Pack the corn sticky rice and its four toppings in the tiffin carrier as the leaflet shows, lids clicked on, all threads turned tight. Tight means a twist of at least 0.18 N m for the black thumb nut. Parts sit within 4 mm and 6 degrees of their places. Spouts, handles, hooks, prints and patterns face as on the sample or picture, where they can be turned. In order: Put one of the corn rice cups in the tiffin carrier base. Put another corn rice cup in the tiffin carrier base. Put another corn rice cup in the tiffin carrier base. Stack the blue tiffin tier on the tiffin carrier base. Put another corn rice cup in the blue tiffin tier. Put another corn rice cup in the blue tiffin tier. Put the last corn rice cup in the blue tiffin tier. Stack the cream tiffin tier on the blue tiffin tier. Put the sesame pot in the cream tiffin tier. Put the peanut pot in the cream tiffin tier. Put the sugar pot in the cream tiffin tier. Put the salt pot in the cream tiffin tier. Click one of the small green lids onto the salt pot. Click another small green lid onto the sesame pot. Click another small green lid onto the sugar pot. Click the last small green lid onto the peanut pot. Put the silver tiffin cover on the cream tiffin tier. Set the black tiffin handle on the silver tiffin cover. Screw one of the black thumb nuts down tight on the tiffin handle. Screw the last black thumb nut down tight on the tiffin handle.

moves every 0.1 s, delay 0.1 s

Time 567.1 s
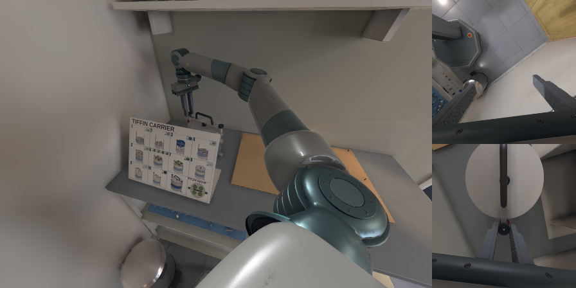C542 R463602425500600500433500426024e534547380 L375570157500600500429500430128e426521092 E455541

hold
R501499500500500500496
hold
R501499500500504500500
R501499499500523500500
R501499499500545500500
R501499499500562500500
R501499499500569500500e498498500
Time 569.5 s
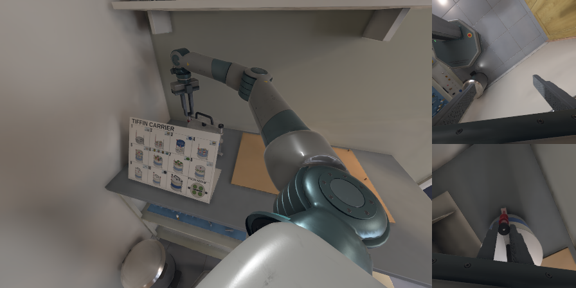C542 R463602425500600500586500550024e534546380 L375570157500600500429500430128e426521092 E455541

R501500499500572500500
R501500499500572500500e498498500
R501500499500572500500
R501500499500572500500
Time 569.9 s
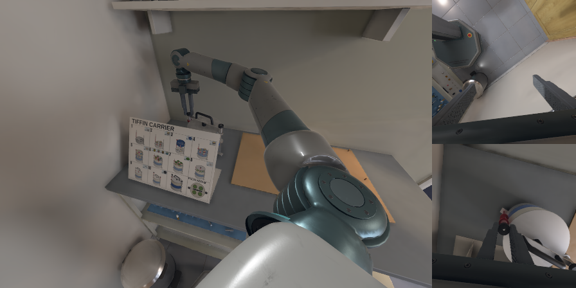C542 R463602425500600500598500481024e534547380 L375570157500600500429500430128e426521092 E455541

R501500499500572500500
R501500499500572500500
R501500499500572500500
R501500499500568500500
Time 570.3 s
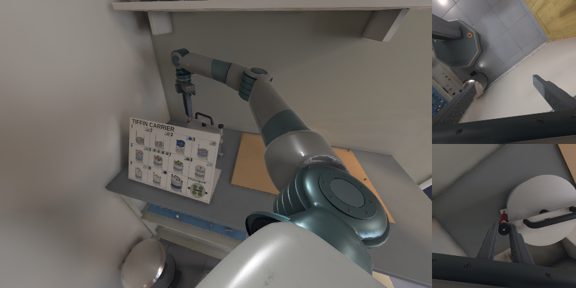C542 R463602425500600500544500410024e534547380 L375570157500600500429500430128e426521092 E455541

R501500499500549500506
R501500499500527500500
hold
hold
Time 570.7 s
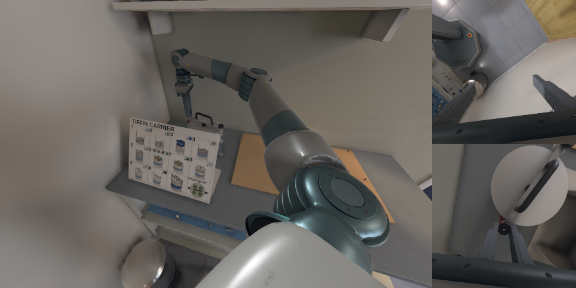C542 R463602425500600500485500401024e534547380 L375570157500600500429500430128e426521092 E455541

hold
hold
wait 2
R501500499500500500512
hold
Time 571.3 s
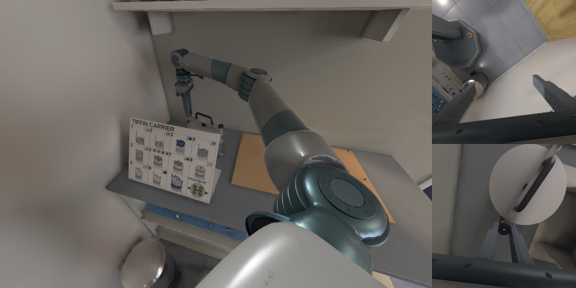C542 R463602425500600500482500402024e534547380 L375570157500600500429500430128e426521092 E455541

hold
hold
R502498500500489500500
R502498500500469500500
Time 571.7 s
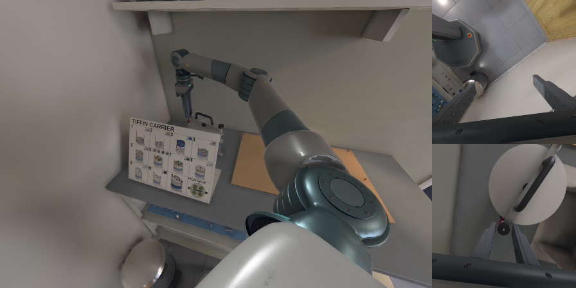C542 R463602425501600500482500402036e534547380 L375570157500600500429500430128e426521092 E455541

R501499500500450500500e498498500
R501499499500440500500
R501499499500436500500
R501499499500435500500
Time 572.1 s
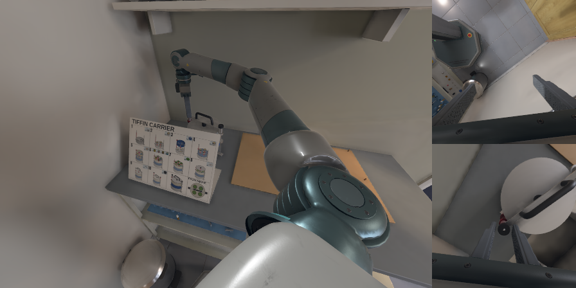C542 R463602425500600500526500404036e534547380 L375570157500600500429500430128e426521092 E455541

R501499500500435500500
R501500500500435500500
R501500500499435500500
R501500499499435500500
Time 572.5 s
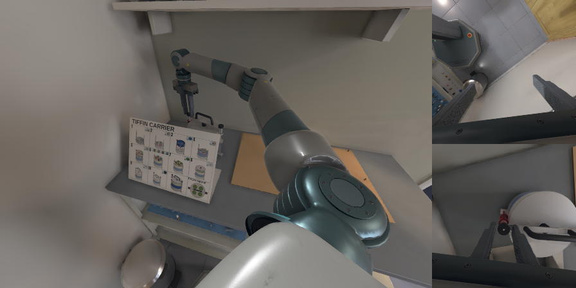C542 R463602425500600501585500447036e534547380 L375570157500600500429500430128e426521092 E455541

R501499499500435500500
R501499499500435501500
R501499499500435501500
R501499500500435500500
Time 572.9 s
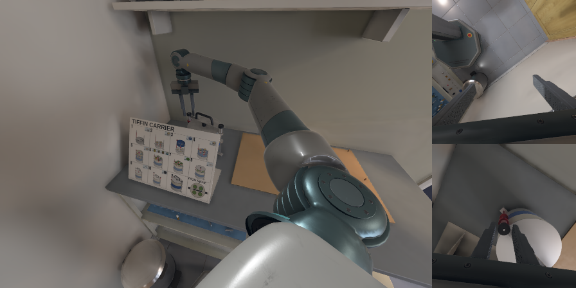C542 R463602425500600500598500518036e534547380 L375570157500600500429500430128e426521092 E455541

R501499500500435500500e499497499
R501499499500435500500
R501499499500435500500
R501499499500435500500
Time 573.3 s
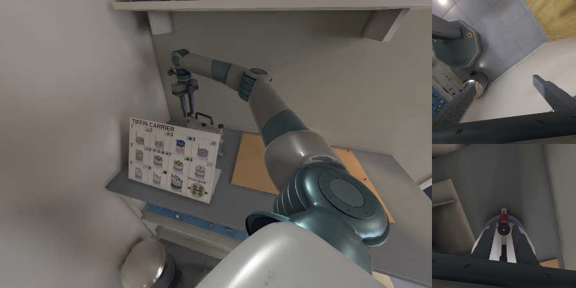C542 R463602425500600500560500580036e534547380 L375570157500600500429500430128e426521092 E455541

R501499500500446500500
R501500500500466500500
hold
hold
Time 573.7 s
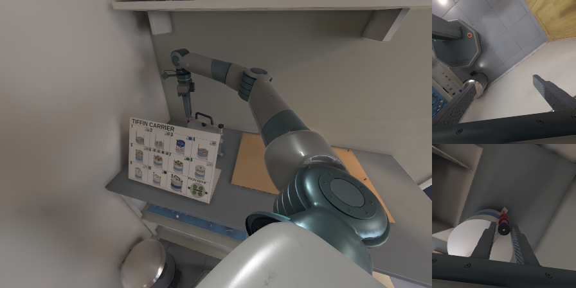C542 R463602425500600500501500600036e534547380 L375570157500600500429500430128e426521092 E455541

R501499499
hold
R501499499500500500496
hold
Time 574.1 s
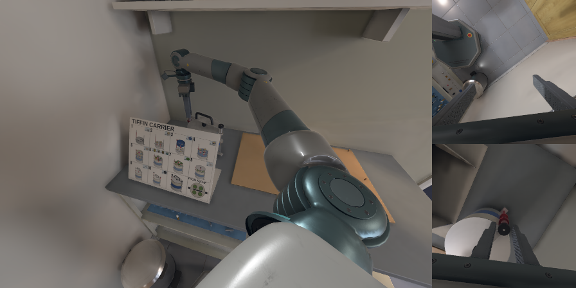C542 R463602425500600500497500600036e534547380 L375570157500600500429500430128e426521092 E455541

R501499499500500500496
hold
R501499499500500500496
hold
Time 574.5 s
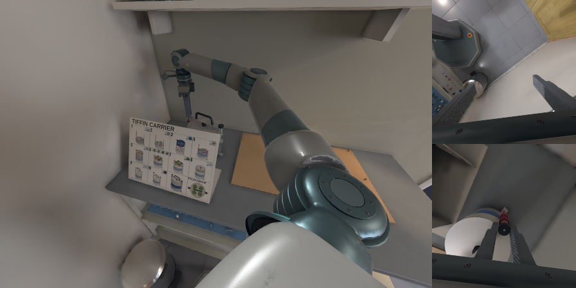C542 R463602425500600500497500600025e534547380 L375570157500600500429500430128e426521092 E455541

R502499499500500500496
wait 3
R501499499500503500500
R501499499500519500500
R501499499500537500500
R501499499500551500500
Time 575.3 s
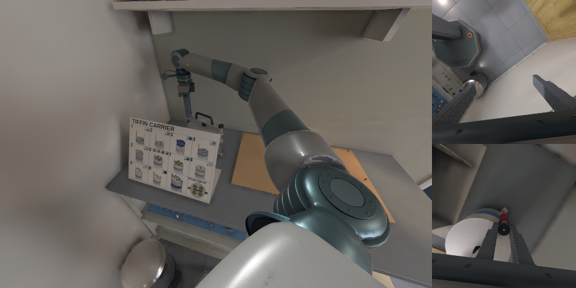C542 R463602425500600500502500600025e534547380 L375570157500600500429500430128e426521091 E455541

R501499500500556500500
R502499500500558500500
R502499499500559500500
R502499499500559500500
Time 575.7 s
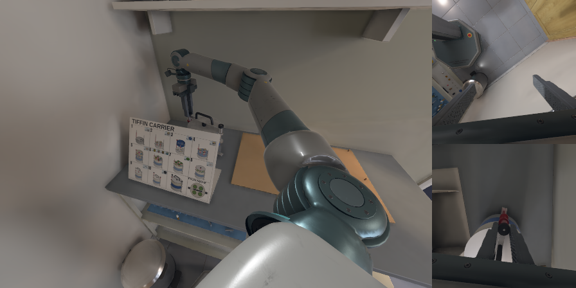C542 R463602425500600500558500582025e534547380 L375570157500600500429500430128e426521092 E455541

R501499499500556500500e500496499
R501499499500541500500
R501499500
R501499500500509500506
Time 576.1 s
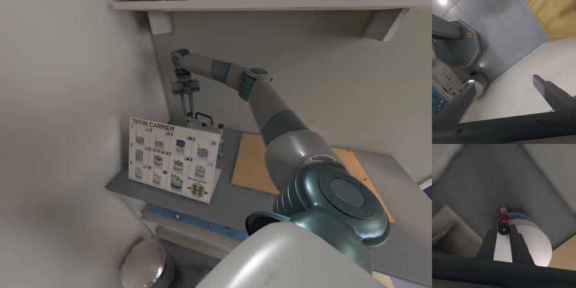C542 R463602424500600500594500533025e534546380 L375570157500600500429500430128e426521092 E455541

hold
R501499501501502500506
hold
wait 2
R501499501501502500512
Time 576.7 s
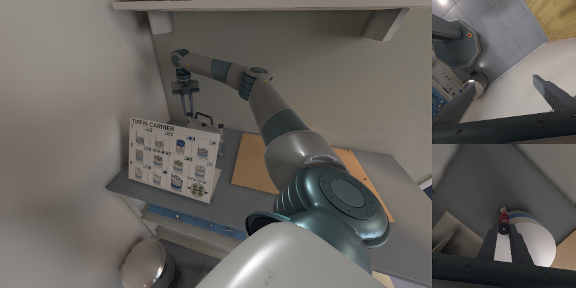C542 R463602425500600500596500527024e534546380 L375570158500600500429500430128e426521092 E455541

hold
hold
hold
R501496499
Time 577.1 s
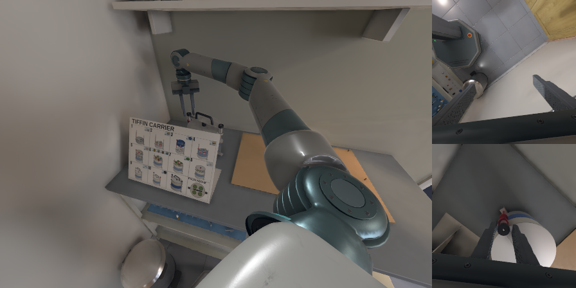C542 R463602425500600500597500525036e534546380 L375570157500600500429500430128e426521092 E455541

R501491499
R501481498
R500468497
R499462487
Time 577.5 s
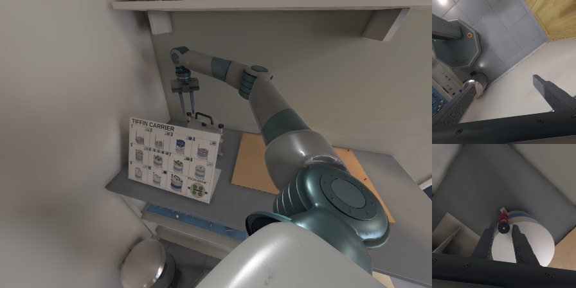C542 R463599425500600500597500525036e534545380 L375570157500600500429500430128e426521092 E455541

R497465472
R494474456
R493483445
R492489442499500500500
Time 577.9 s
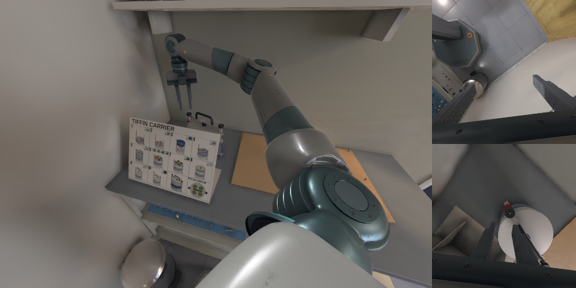C542 R461588415500600501597500525036e536540380 L375570157500600500429500430128e426521092 E455541

R492493443
R494495452499500500524
R496497464
R498498477
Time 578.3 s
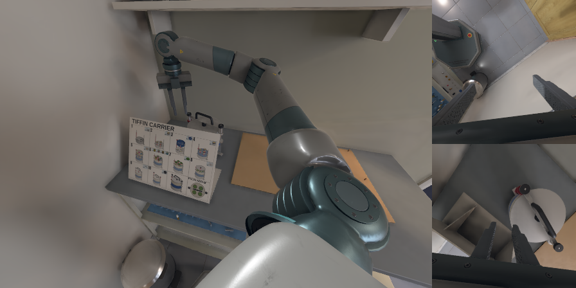C542 R458586400500600501597500525036e539539380 L375570157500600500429500430128e425521092 E455541

hold
hold
hold
hold
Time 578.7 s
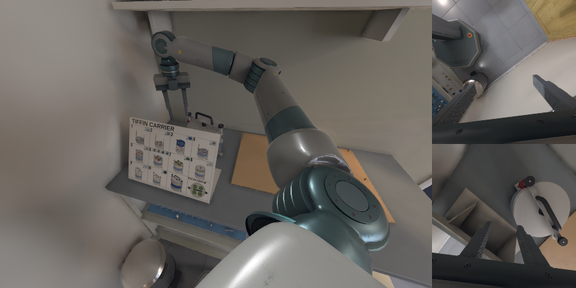C542 R458585394500600501597500525060e539539380 L375570158500600500429500430128e425521092 E455541

hold
hold
hold
hold
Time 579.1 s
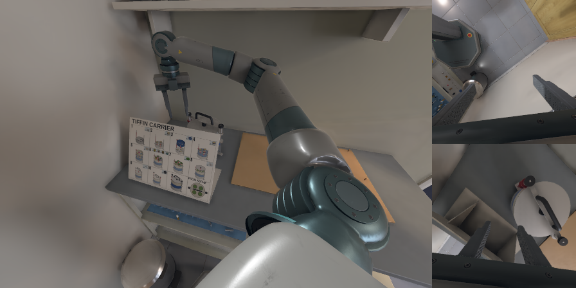C542 R458585394500600500597500525060e539539380 L375570158500600500429500430128e426521092 E455541

hold
hold
hold
hold
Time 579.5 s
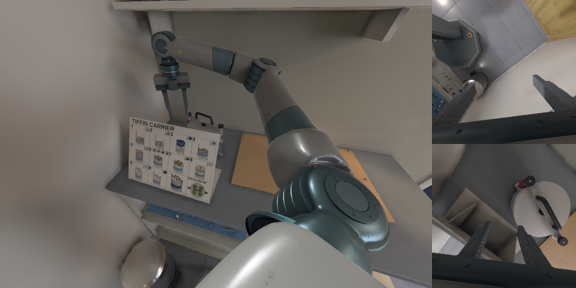C542 R458586394500600500597500525060e539539380 L375570157500600500429500430128e426521092 E455541

done
